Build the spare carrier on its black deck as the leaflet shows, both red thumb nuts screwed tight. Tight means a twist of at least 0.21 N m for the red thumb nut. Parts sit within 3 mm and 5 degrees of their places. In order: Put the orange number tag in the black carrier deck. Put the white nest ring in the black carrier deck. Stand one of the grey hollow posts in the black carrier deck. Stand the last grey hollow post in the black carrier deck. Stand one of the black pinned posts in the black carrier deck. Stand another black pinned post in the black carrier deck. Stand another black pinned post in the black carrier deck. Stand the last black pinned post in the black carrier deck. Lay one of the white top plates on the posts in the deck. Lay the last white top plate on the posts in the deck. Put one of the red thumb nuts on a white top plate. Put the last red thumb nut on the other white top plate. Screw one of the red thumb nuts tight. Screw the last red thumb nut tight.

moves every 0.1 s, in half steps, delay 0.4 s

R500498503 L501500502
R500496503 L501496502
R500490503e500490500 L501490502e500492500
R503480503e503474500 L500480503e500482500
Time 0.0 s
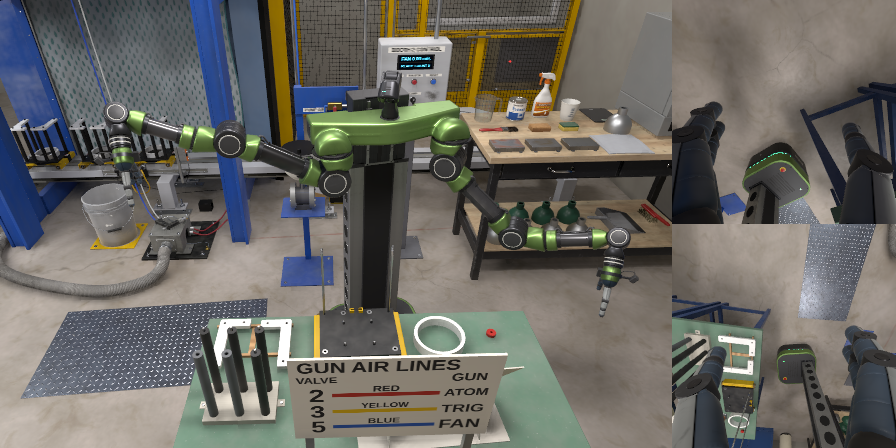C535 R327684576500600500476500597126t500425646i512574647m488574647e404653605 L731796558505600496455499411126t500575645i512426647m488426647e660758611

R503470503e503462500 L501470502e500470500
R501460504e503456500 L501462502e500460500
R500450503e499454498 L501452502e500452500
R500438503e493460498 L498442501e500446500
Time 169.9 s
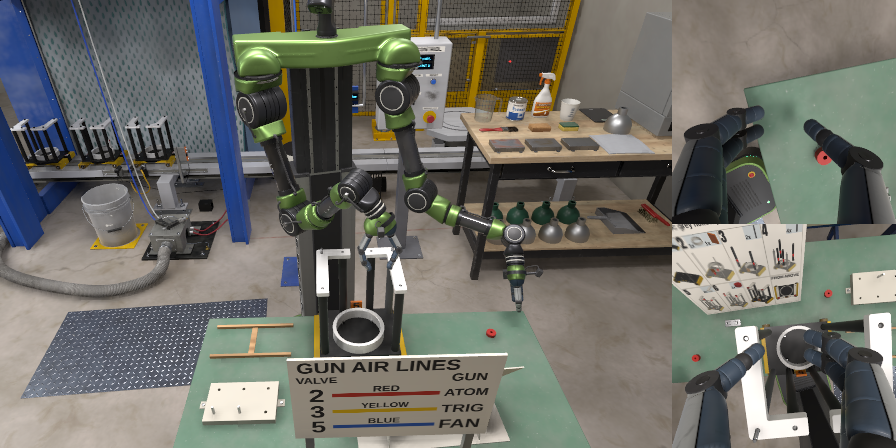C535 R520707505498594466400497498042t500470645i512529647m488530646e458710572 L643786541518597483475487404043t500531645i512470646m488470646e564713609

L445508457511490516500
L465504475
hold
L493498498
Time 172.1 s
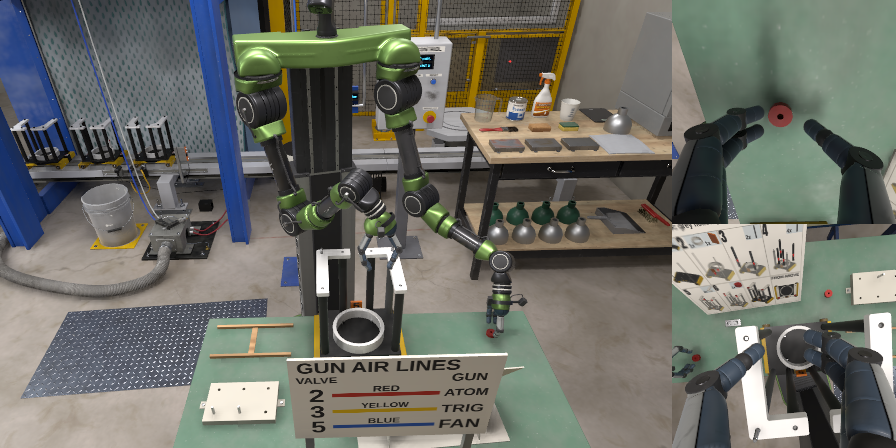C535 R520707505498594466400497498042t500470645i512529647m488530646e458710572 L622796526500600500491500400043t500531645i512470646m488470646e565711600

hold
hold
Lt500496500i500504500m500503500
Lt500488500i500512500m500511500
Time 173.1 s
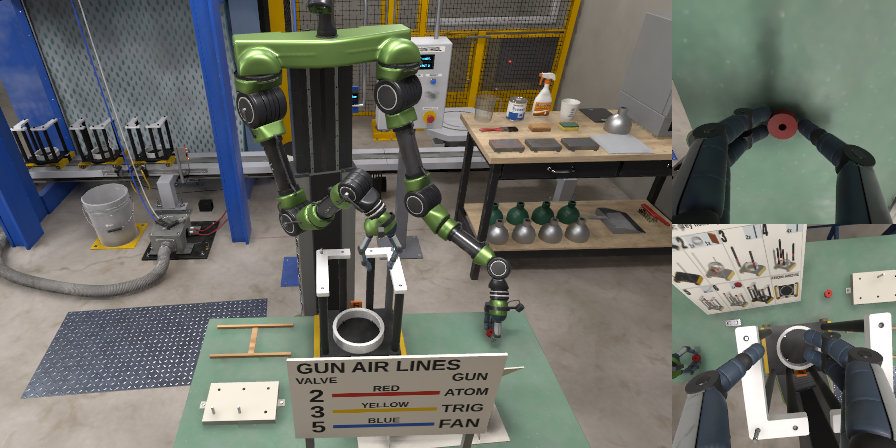C535 R520707505498594466400497498042t500470645i512529647m488530646e458710572 L622801526500600500491500400026t500522646i512479647m488478647e566711599

Lt500486495i500513496m500513496
hold
Li500512496
hold
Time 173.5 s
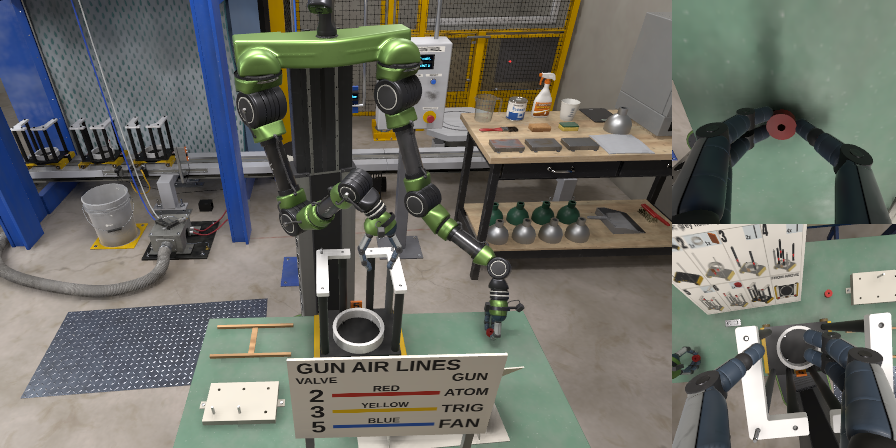C535 R520707505498594466400497498042t500470645i512529647m488530646e458710572 L622801526500600500491500400023t500520644i512480646m488479646e566711599

hold
R487512485502506499500 L497474500
R476528466502514496500 L490450495
R459550440498524491500 L473428478
R448564421494530487500 L452418459
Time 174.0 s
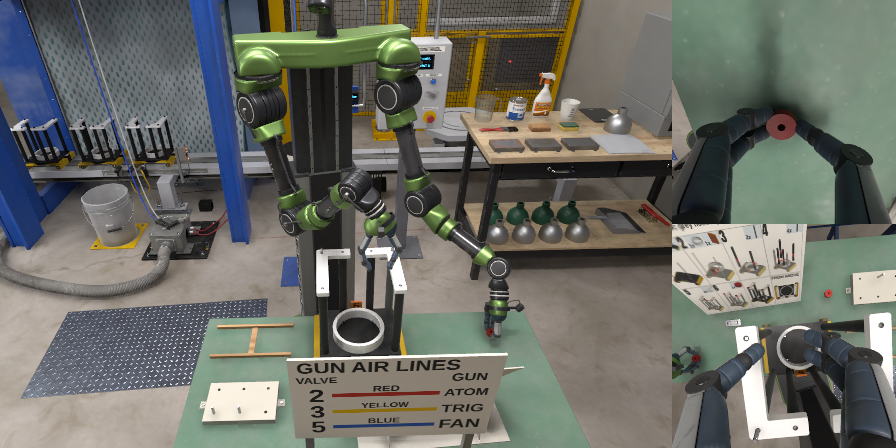C535 R520707505498594466400497498042t500470645i512529647m488530646e458710572 L622801526500600500491500400023t500520644i512480646m488479646e566711599

R439574410490532482500 L435414440
R435578406489532478500 L423418432
R433584407492534478500 L422426430
R432586411496534480500 L424434433
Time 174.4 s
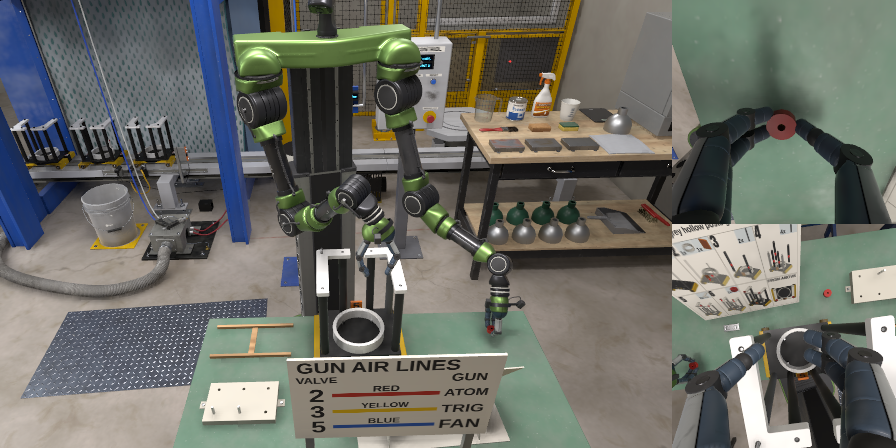C535 R516712499498594467400500507043t500470645i512529647m488530646e454711573 L620793524500600500491500400023t500520644i512480646m488479646e562712601

R430588415503532482500 L438446443
R427592421507532484500 L452458457
R425596428513532484500 L471474475
R421598436514532485500
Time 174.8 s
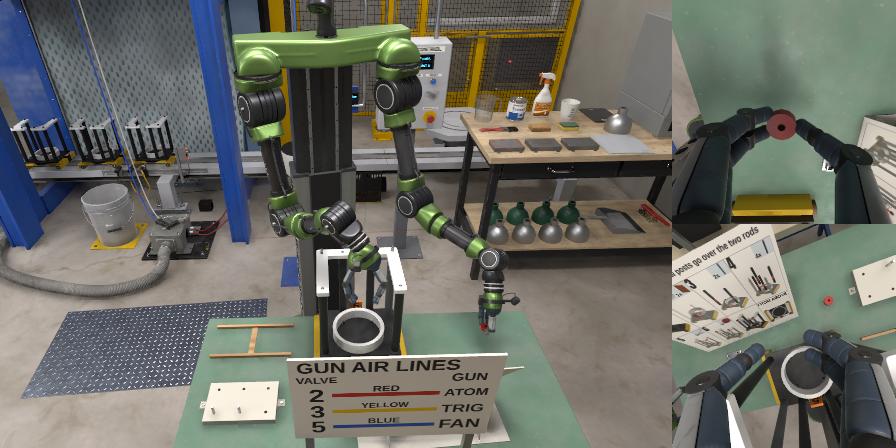C535 R506725483502593463404512525043t500470645i512529647m488530646e447713575 L608780513500600500491500400023t500520644i512480646m488479646e558712599

R420602447515532484500
R421606457517532486500
R426612469521532487500
R431616478525532492500
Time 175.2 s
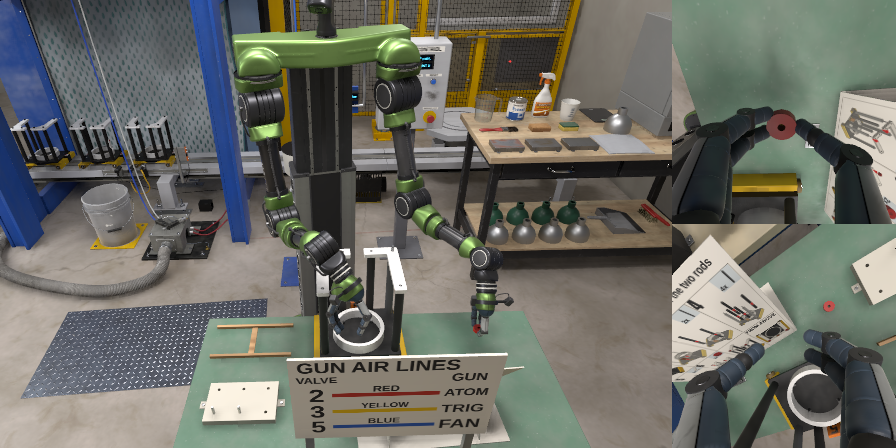C535 R495740470504594467412518543043t500470645i512529647m488530646e444713573 L601774506500600500491500400023t500520644i512480646m488479646e557712597

R438618490530530498500
R445618500533526501500
R452616509529518507500
R458612515526510509500
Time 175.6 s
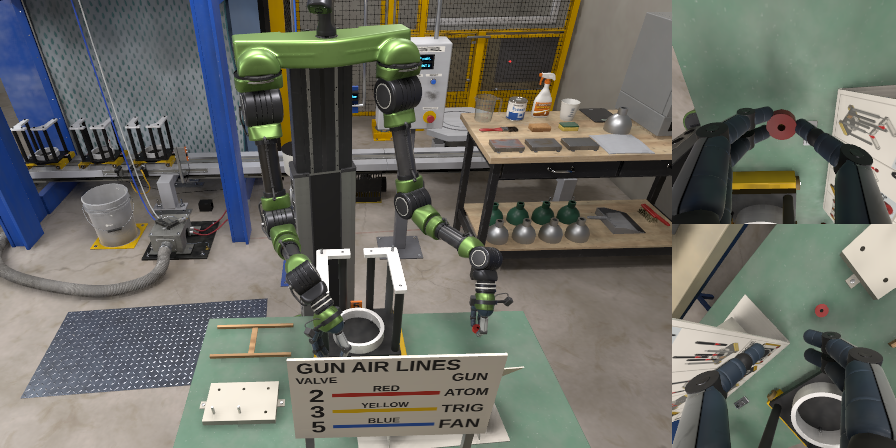C535 R482758463506597477422519560043t500470645i512529647m488530646e442712569 L601774506500600500491500400023t500520644i512480646m488479646e557712597

R466594519518504508500
R475570516
R484542511
Lt500487496
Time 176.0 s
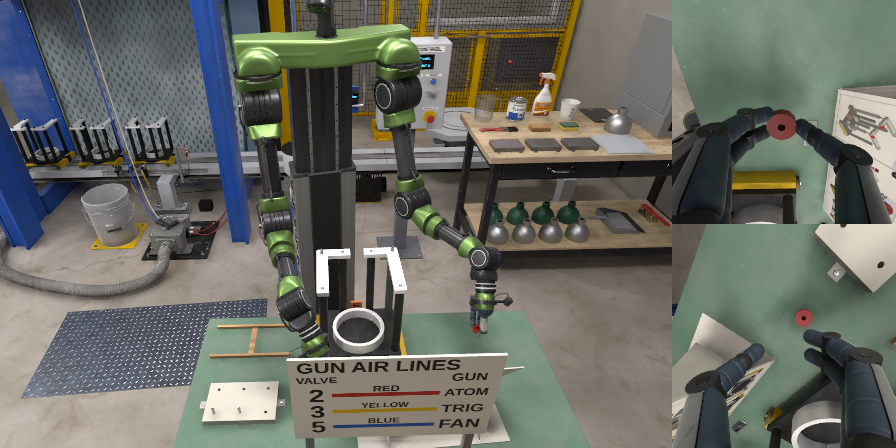C535 R474778463503600494431507572043t500470645i512529647m488530646e441709562 L601774506500600500491500400023t500520644i512480646m488479646e557712597

hold
hold
R500500503
hold
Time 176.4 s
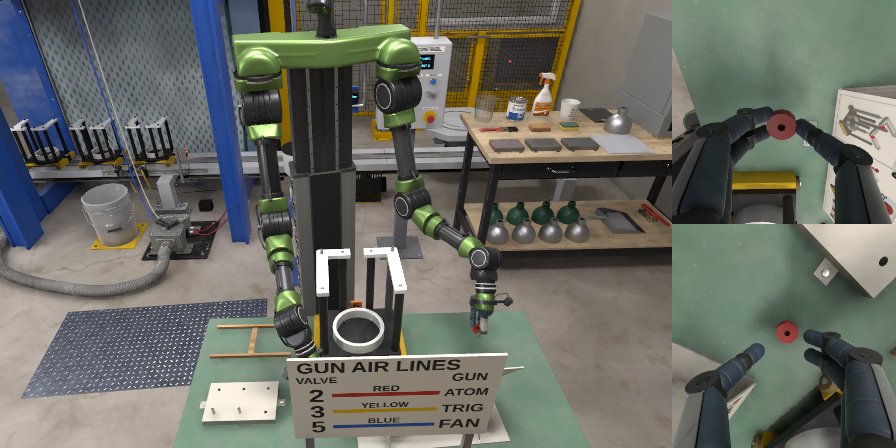C535 R470790465500600500432500573043t500470645i512529647m488530646e441708559 L601774506500600500491500400023t500520644i512480646m488479646e557712597

hold
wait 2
R501498502
hold
hold
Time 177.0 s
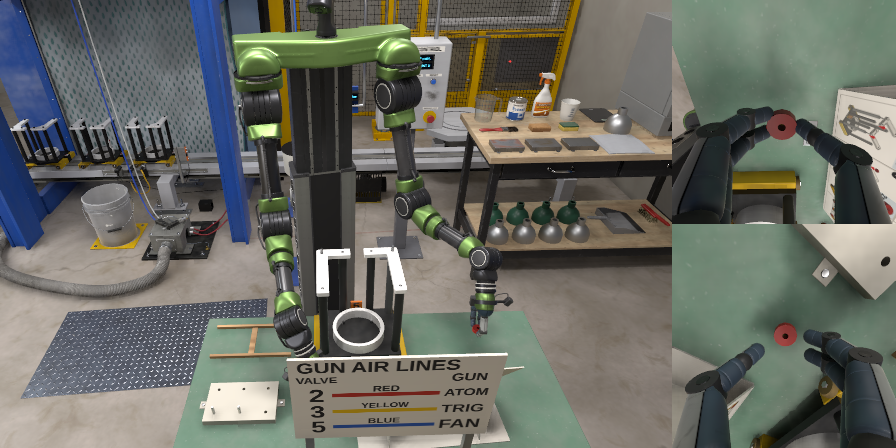C535 R469791465500600500432500573043t500470645i512529647m488530646e441708559 L601774506500600500491500400023t500520645i512480646m488479646e557712597

hold
R500510503
R500520503501500502500
R500530503
R498530501
R498530501
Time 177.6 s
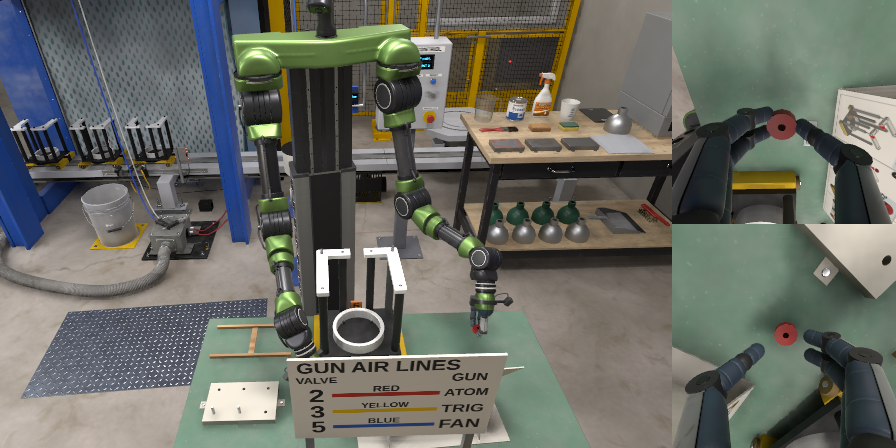C535 R470791465500600500432500573043t500470645i512529647m488530646e441708559 L601774506500600500491500400023t500520645i512480646m488479646e557712597

R498526501
R497526503
R497524503
hold
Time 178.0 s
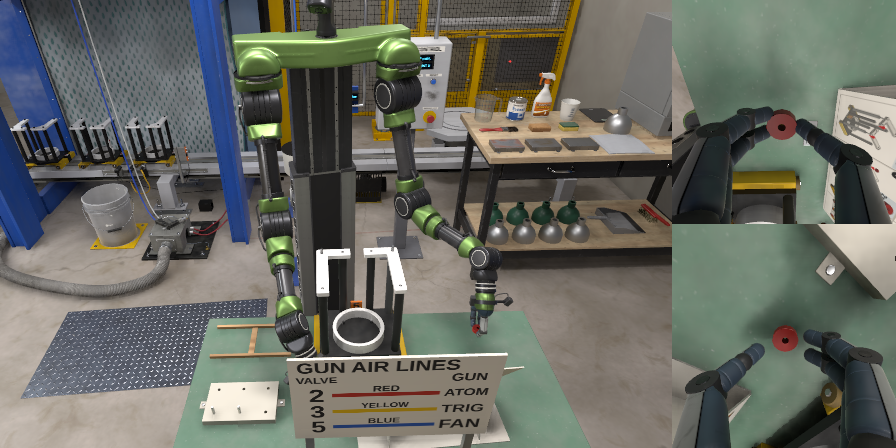C535 R470796465500600501432499573043t500470645i512529647m488530646e442706556 L601774506500600500491500400023t500520645i512480646m488479646e557712597

hold
hold
R500500503
hold
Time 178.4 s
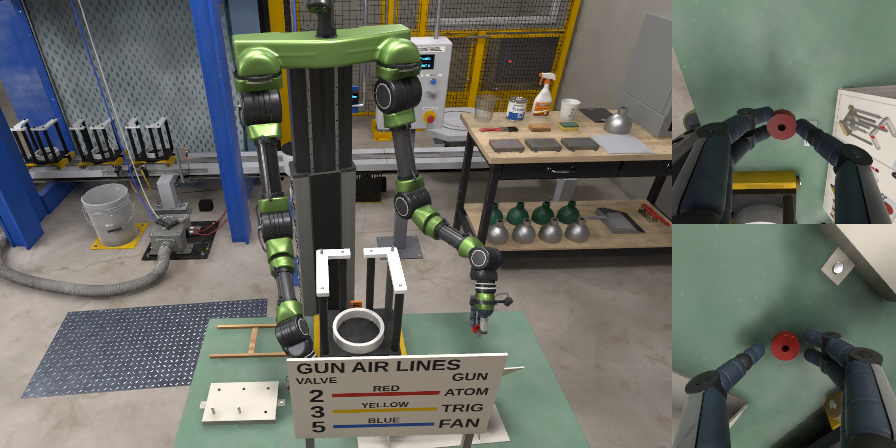C535 R470800465500600501432499573043t500470645i512529647m488530646e443705554 L601774506500600500491500400023t500520645i512480646m488479646e557712597

hold
Rt500508500i500491500m500492500
Rt500512500i500488500m500489500
Rt500508500i500493500m500493500
Rt500505499i500496499
Rt500509496i500492497m500493498
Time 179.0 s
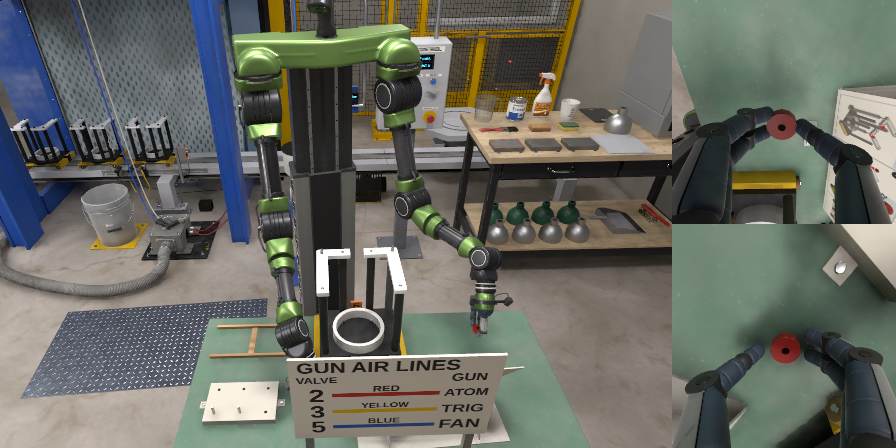C535 R470801465500600501432499573040t500471645i512528647m488528646e443705554 L601774506500600500491500400023t500520645i512480646m488479646e557712597

Rt500515494i500487495m500489496
Rm500488496
Ri500487496m500488496
Rt500513495
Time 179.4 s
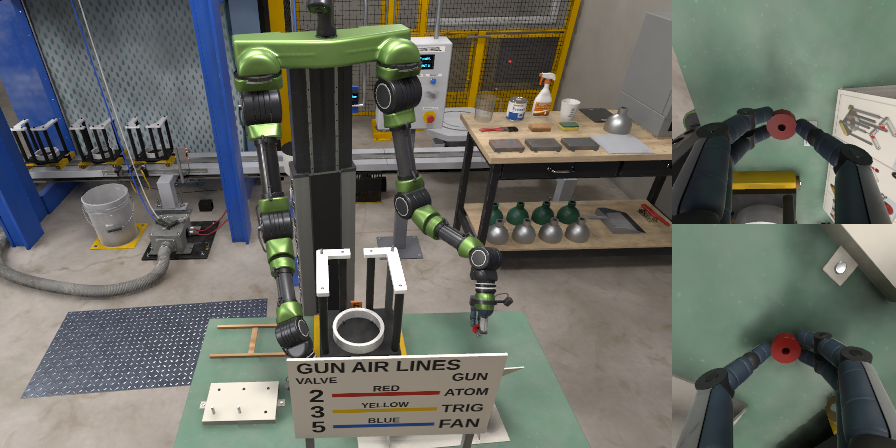C535 R470801465500600501432499573025t500479645i512521647m488522646e443705554 L601774506500600500491500400023t500520645i512480646m488479646e557712597

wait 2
R500480503
R500460503
R500440503
R500428500
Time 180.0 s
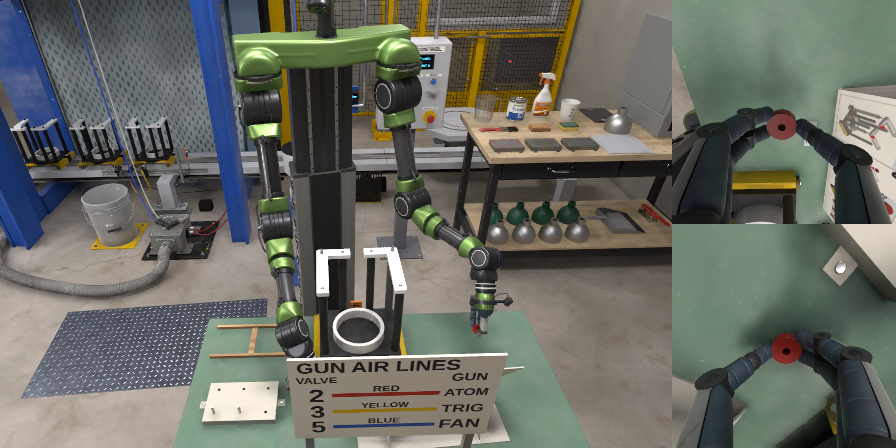C535 R470801465500600501432499573023t500480644i512520646m488521646e443705554 L601774506500600500491500400023t500520645i512480646m488479646e557712597

R498434501
R498446501
R497468503
hold
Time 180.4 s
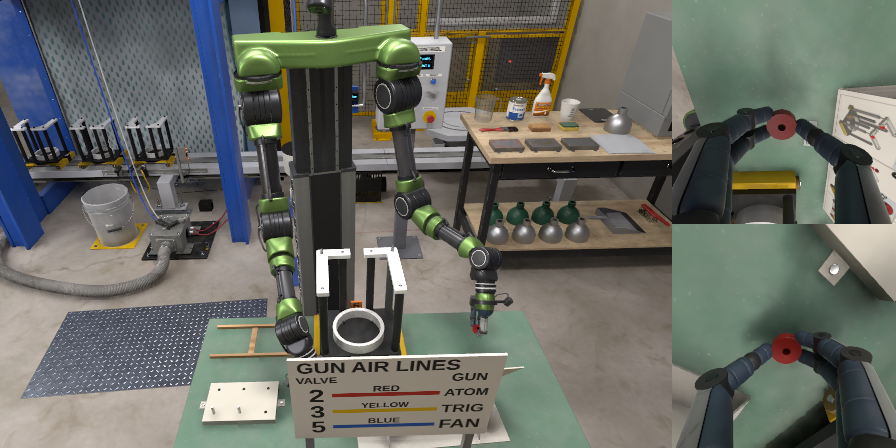C535 R470794465500600500432499573023t500480644i512520646m488521646e442707558 L601774506500600500491500400023t500520645i512480646m488479646e557712597

hold
hold
hold
R501494502 L500494503
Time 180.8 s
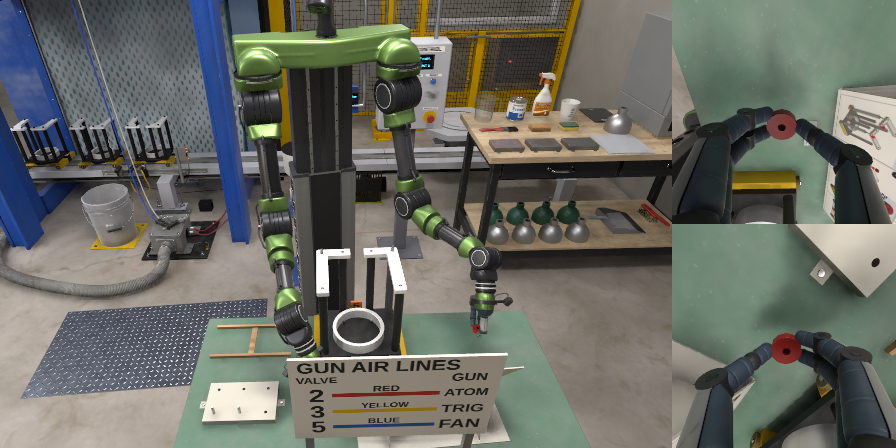C535 R470786465500600500432499573023t500480644i512520646m488521646e441708560 L601774506500600500491500400023t500520645i512480646m488479646e557712597

R501482502e502482496 L500482503e502482496
R500464503e502464496 L500464503e502464496
R498446501e500448497 L498446501e502448496
R498432501e500444500 L498432501e502444496
R498432501e500444500 L497432503e502444496
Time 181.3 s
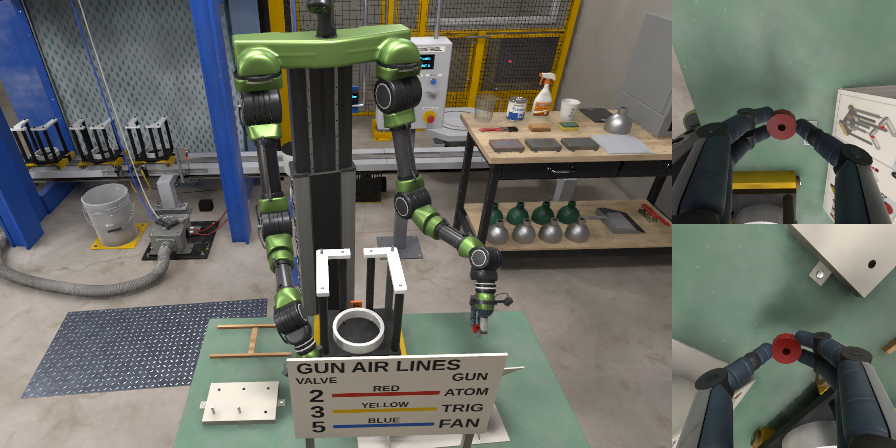C535 R470785465500600501432499573023t500480644i512520646m488521646e441708560 L601773506500600500491500400023t500520645i512480646m488479646e557712597

R500438503e502444499 L498438501e502444496
R500444503e500444497 L498444501e502444496
R500446503e502444496 L498446501e502444496
R498450501e500444494 L498450501e502444496
